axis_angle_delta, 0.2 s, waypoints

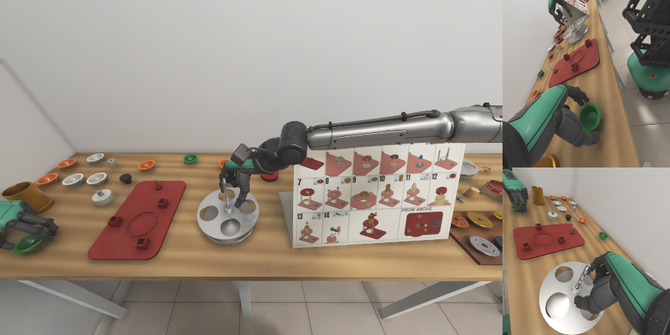R 438 54 101, -22 27 -94, 77 64 1, 32, tips 15 14 124, 15 80 125, 7 43 69, -10 40 60, -22 40 54. L 356 564 24, 0 -2 -100, -34 94 -2, 65, tips 15 -8 124, 24 -89 126, 6 -88 125, -10 -40 66, -21 -39 59. Base. Head 0 32. Camera 149 0 437, 77 0 -64, 0 -100 0

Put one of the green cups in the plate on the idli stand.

right position: 1.0 -2.3 4.8; rotation: -0.76 -0.64 0.01 4.6; gripper: 4.3; thumb: 0.0 -0.7 0.0; index: 0.0 0.7 0.0; middle: 0.0 0.0 0.5; ring: 0.0 0.0 0.1; little: 0.1 0.0 0.2
left position: 0.0 0.0 0.0; rotation: 0.24 0.63 0.74 0.8; gripper: 6.5; thumb: 0.0 0.2 0.0; index: 0.0 0.2 0.0; middle: 0.0 0.2 0.0; ring: 0.0 0.0 0.0; little: 0.0 0.0 0.0
base: 0.0 0.0 0.0
head: 0.0 -0.2
